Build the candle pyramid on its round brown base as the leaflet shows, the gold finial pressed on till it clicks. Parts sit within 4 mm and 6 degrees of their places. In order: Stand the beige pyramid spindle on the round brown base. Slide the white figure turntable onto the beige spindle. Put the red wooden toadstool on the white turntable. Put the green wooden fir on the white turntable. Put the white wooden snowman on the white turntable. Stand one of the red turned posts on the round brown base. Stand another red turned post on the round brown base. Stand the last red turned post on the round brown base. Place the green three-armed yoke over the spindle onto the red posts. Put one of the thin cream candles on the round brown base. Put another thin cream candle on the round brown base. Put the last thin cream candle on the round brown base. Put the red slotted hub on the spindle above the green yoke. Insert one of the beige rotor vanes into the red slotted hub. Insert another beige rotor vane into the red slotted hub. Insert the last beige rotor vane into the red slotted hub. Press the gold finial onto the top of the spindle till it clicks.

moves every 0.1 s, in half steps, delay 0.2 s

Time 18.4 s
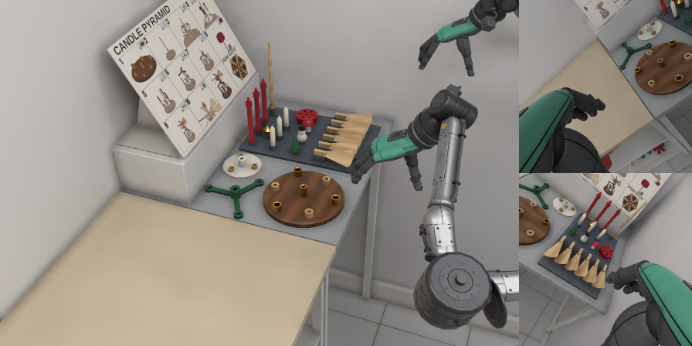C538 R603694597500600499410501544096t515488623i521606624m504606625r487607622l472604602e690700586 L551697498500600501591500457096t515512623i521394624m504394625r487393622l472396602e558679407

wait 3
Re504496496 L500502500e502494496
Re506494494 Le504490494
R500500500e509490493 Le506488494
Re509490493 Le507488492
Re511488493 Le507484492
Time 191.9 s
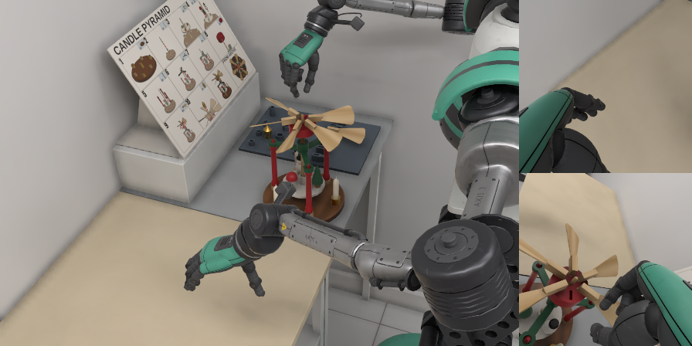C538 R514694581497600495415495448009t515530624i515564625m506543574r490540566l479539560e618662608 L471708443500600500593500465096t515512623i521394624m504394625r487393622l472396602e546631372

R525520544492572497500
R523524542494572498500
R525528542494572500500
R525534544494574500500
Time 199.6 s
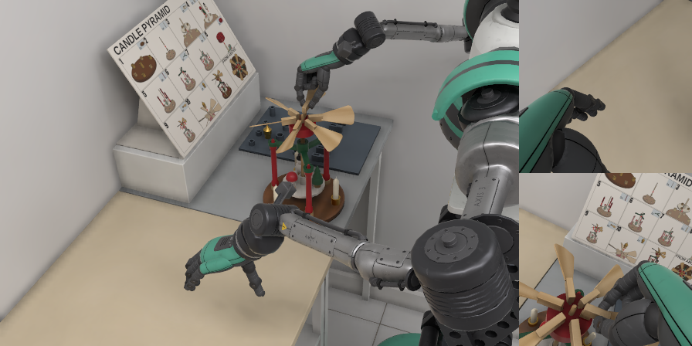C538 R516698570482597482411492546000t515540624i516559625m506545562r490543556l478541551e624674600 L471708443500600500594500465096t515512623i521394624m504394625r487393622l472396602e546631372

R500512500
R500510500
R500510500t503512496i502487495
R500510500500498500500
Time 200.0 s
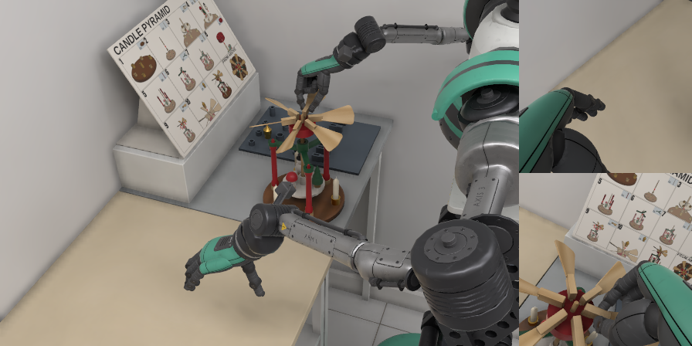C538 R516701570482597482411492546000t515540624i516559625m506545562r490543556l478541551e625674600 L471708443500600500594500465096t515512623i521394624m504394625r487393622l472396602e546631372

hold
hold
hold
hold
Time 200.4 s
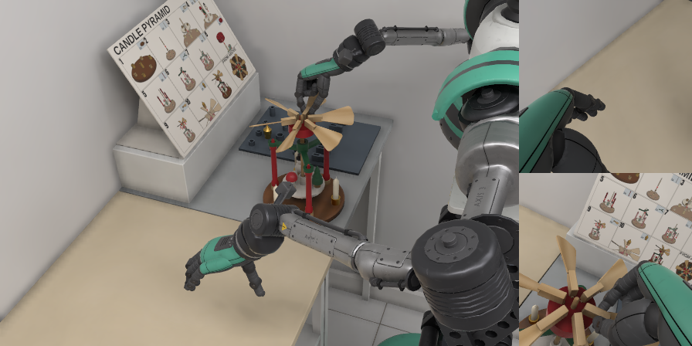C538 R516702570482597482411492545000t516539624i516559625m506545562r490543556l478541551e625674600 L471708443500600500593500465096t515512623i521394624m504394625r487393622l472396602e546631372

R500498500t501510497i501490497
R500496500t500504499i500496499
Rt500499500i500501500
Ri500501500
Rt500498500i500502500
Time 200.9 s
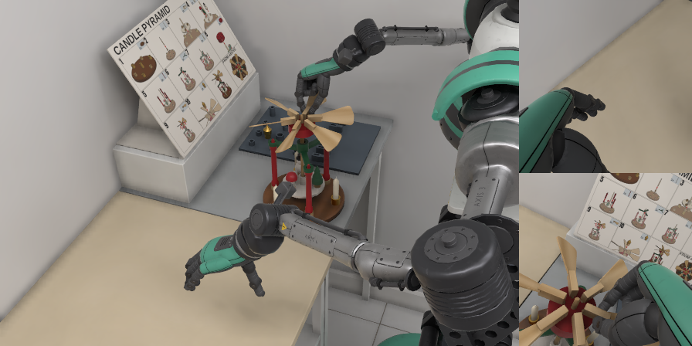C538 R516702570482597482411492545000t515538624i516560625m506545562r490543556l478541551e625674600 L471708443500600500593500465096t515512623i521394624m504394625r487393622l472396602e546631372

R500498500t500498500i500502500
hold
R500496500t500496500m500500502r500499502l500499502
R500486500t500496500m500499505r500498504
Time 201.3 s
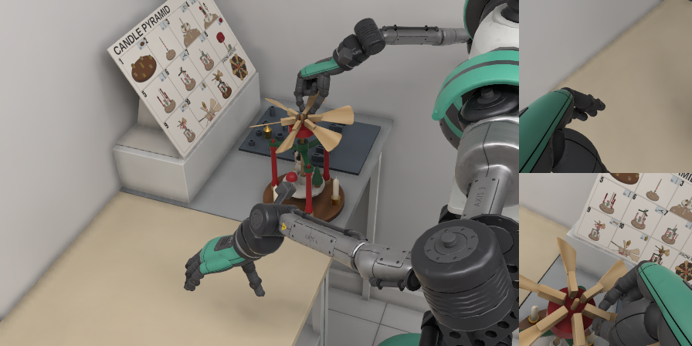C538 R516701570482597482411492545003t515536624i516562625m506545562r490543556l478541551e625674600 L471708443500600500593500465096t515512623i521394624m504394625r487393622l472396602e546631372

R500474502t500495500m500499504r500499503l500498505
R500462506500502500500t500491500i499506500m500499507r500499506l500499503
R495456516500506498500t500488500i499510500m500500505
R485468537500512498500r500500504l501500502e477488511
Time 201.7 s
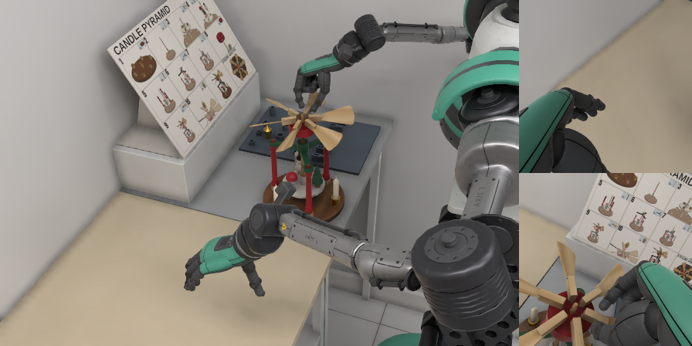C538 R516697571482597482411492545007t515531624i516563625m506544567r490541559l478540555e623673601 L471708443500600500593500465096t515512623i521394624m504394625r487393622l472396602e546631372

R474486560500518496500m500500502r500500502
R464498584500526494500i500502500m500500502r500500502
R457504599500532496500m500500502l500500502
R455518603500532496500m500500502
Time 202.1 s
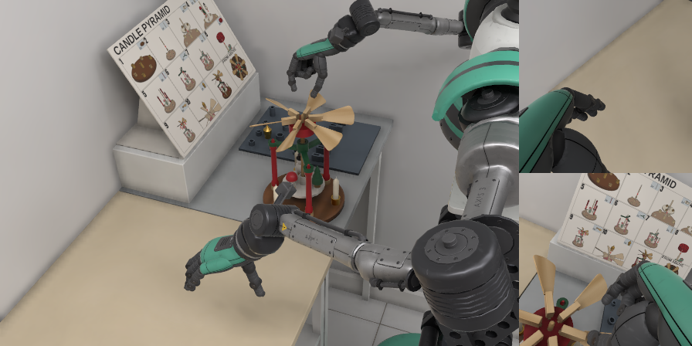C538 R512692581483597484416494554023t515521624i515573625m506543572r490541564l479539557e618672602 L471708443500600500594500465096t515512623i521394624m504394625r487393622l472396602e546631372

R457536601502532494500r500499501l500500502
R462556592502530494500
R464572582500528496500
R467584576500524498500
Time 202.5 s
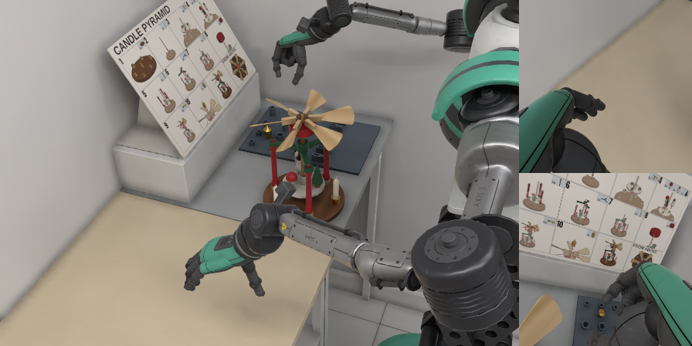C538 R502700605484598488433498574024t515520624i515573625m506543574r490540566l479539559e609674600 L471708443500600500594500465096t515512623i521394624m504394625r487393622l472396602e546631372

R469590572502522498500
R471594568502522496500
R474594564502522498500
R479598551502518498500e457508477
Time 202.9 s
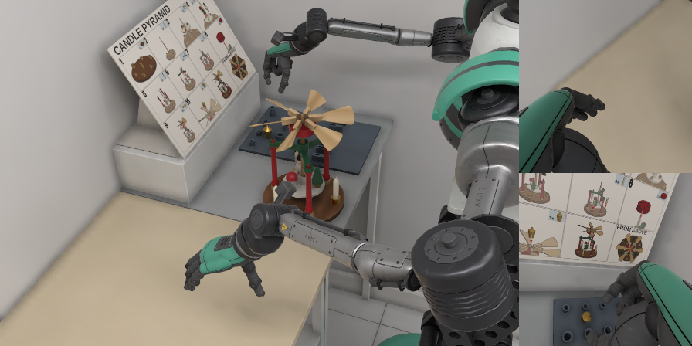C538 R495719621486599490447501585024t515520624i515573625m506543574r490540566l479539560e601677595 L471708443500600500594500465096t515512623i521394624m504394625r487393622l472396602e546631372

R483598539502514498500
R490592525502508500500
R495586512502504502500
R500564504
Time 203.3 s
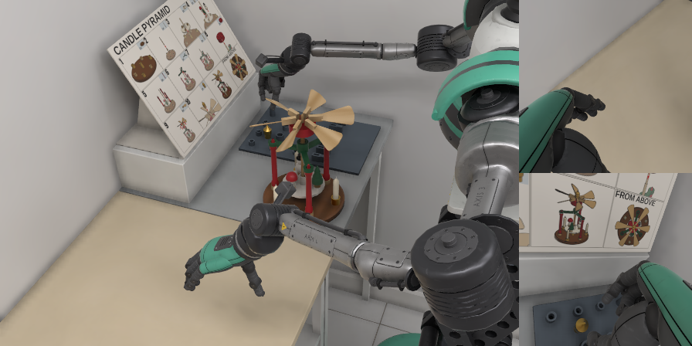C538 R492737629487599492455502589024t515520624i515573625m506543574r490540566l479539560e592679590 L471708443500600500594500465096t515512623i521394624m504394625r487393622l472396602e546631372

R500540500
R500518498
R500506498
hold
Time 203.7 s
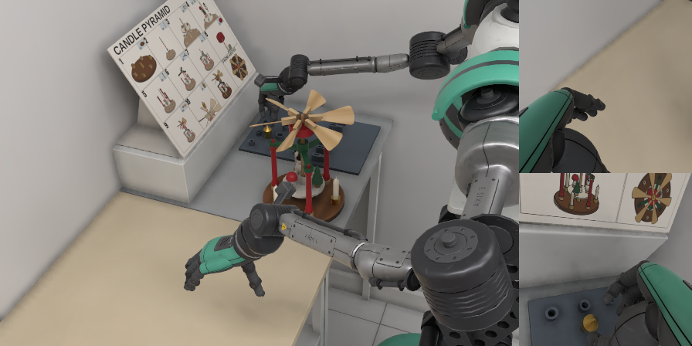C538 R492749630486599492456501590024t515520624i515573625m506543574r490540566l479539560e589680587 L471708443500600500593500465096t515512623i521394624m504394625r487393622l472396602e546631372

hold
R500514500
R498528502
R498534502
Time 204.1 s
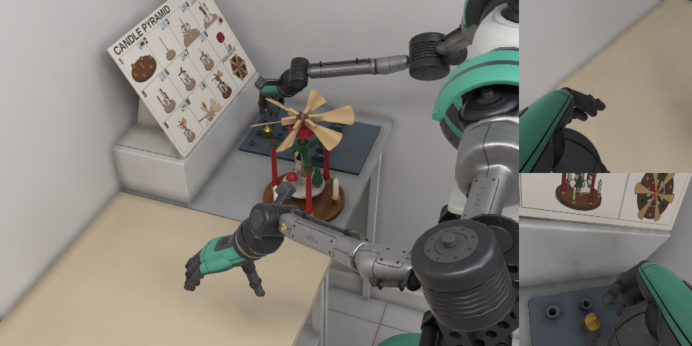C538 R492751630486599493456501590024t515520624i515573625m506543574r490540566l479539560e589681586 L471708443500600500593500465096t515512623i521394624m504394625r487393622l472396602e546631372

R500532500t500503500i500498500
R500522498t500505500i500495500
R502510500t500505500
R500504500t500504500i500495500
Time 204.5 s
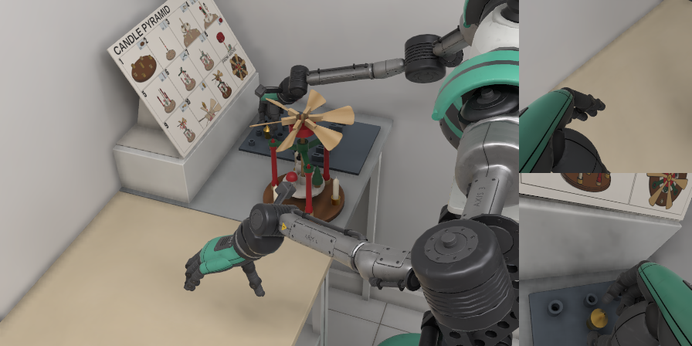C538 R492757630486599492456501590022t515521624i515573625m506543574r490540566l479539560e585681584 L471708443500600500594500465096t515512623i521394624m504394625r487393622l472396602e546631372

R500504500t500504500i500495500
R500502500t500504500i500495500
Rt500504500i500495500
Rt500504500i500495500
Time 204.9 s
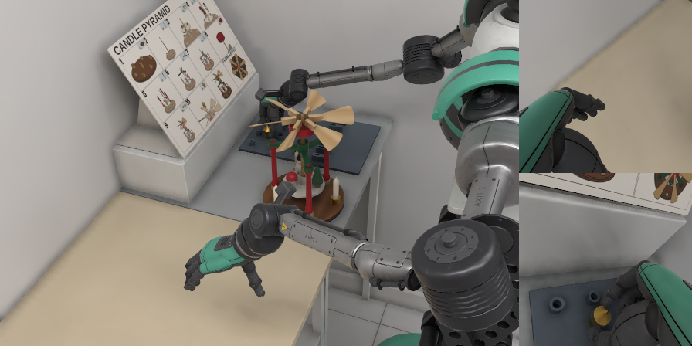C538 R492758630486599493456501590013t515527624i515567625m506543574r490540566l479539560e585681584 L471708443500600500593500465096t515512623i521394624m504394625r487393622l472396602e546631372

Rt500501500i500498500
Rt500507498i501493498m500500499r500500499l500500499
Rt501513496i502487495m500500497r500500497l501500497
R500498500t502517494i503484494
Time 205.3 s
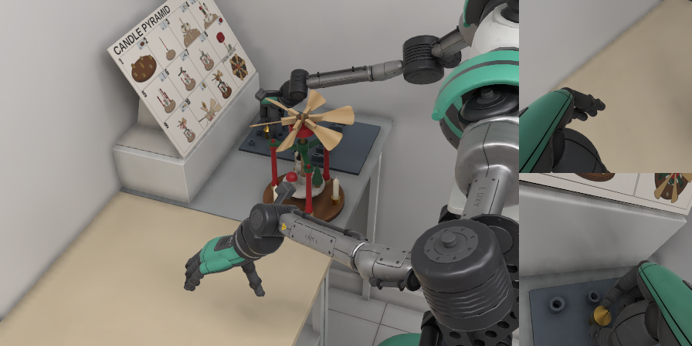C538 R492758630486599493456500590011t515528625i515564626m506543574r490540566l479539560e585681584 L471708443500600500594500465096t515512623i521394624m504394625r487393622l472396602e546631372

R500486500t502516495m500500497r500500497
R500470500500498500500t501517495i502484495m500500497r500500497l500500498
R502446496t502517495m500500497l500500498
R505426490500498498500m500500497r500500497l500500498
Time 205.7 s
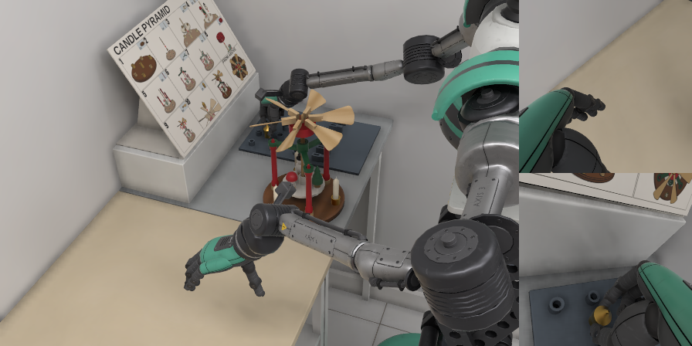C538 R492756630486599493456500590008t515530624i516563625m506544570r490540563l479539557e587681585 L471708443500600500593500465096t515512623i521394624m504394625r487393622l472396602e546631372

R505412478500494500500m500500497r500500497l501501498e540492531
R510408467500490500500
R515404451498484498500m500500497r500501497l500501498
R520400437498480498500
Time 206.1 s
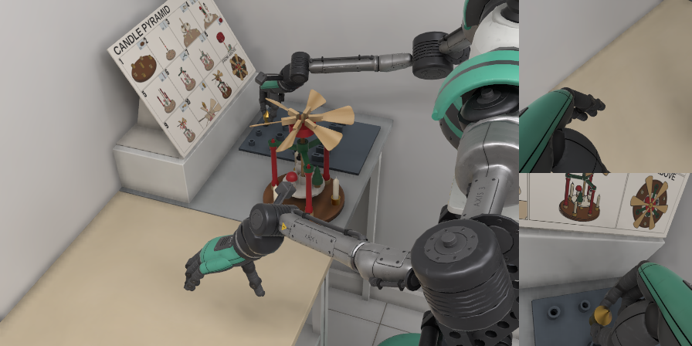C538 R492740627486599493453500588008t515530624i515563625m507544567r490540559l479540554e595680591 L471708443500600500593500465096t515512623i521394624m504394625r487393622l472396602e546631372

R523400429498480500500
R521402427498480500500m500501498r499501499l500501499
R521404427498478498500
R523408425498476498500e515478523
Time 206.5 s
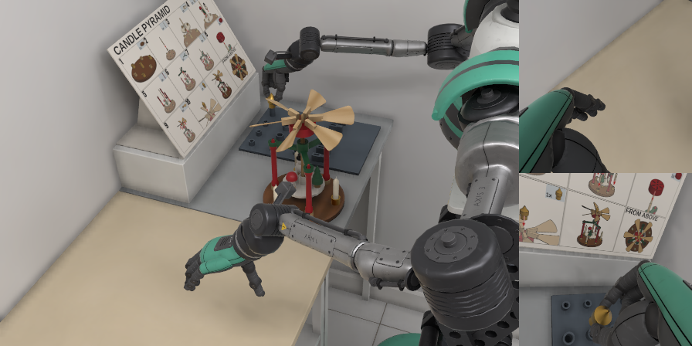C538 R497716611487599491440500580008t515530624i515563625m507544564r490541557l479541552e604678596 L471708443500600500593500465096t515512623i521394624m504394625r487393622l472396602e546631372

R526416416498474498500r500502499
R528428406498472498500
R531442398498470500500
R533456394498468500500
